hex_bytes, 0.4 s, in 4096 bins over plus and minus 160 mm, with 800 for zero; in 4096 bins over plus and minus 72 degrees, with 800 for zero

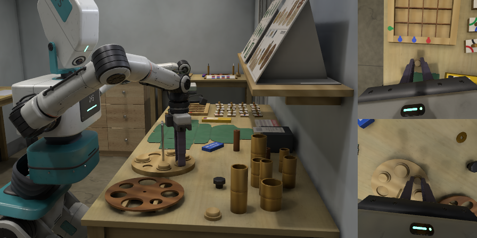R -2 425 1205, 1 100 0, 24 0 -97, 26. L 16 431 1961, -2 96 26, 100 0 7, 22. Base. Camera 458, 0 23 97, 100 2 0

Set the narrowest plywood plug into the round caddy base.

80B7FC7808018027F8AE962C8766697EC7E786CEAA800800800
